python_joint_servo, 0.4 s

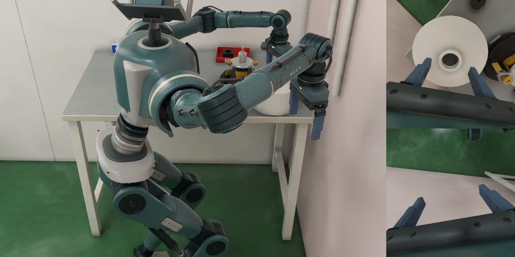R joints 4 119 16 113 124 -95 28, 331 -374 316, 0 0 -100, 0 100 0, 110. L joints 85 35 -77 82 84 -99 60, 535 192 149, 0 0 -100, -24 97 0, 76. Torso joints 294. Base. Camera -213 -1224 977, 23 79 -57, 96 -29 -2
right.servo_j([0.067, 2.078, 0.276, 1.968, 2.173, -1.661, 0.481])
right.gripper.move(0.110)
left.servo_j([1.484, 0.609, -1.344, 1.428, 1.471, -1.736, 1.044])
left.gripper.move(0.076)
torso.move(0.294)
base.move(0.000, 0.000, 0.000)

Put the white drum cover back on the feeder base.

left.servo_j([1.440, 0.615, -1.385, 1.434, 1.446, -1.665, 1.044])
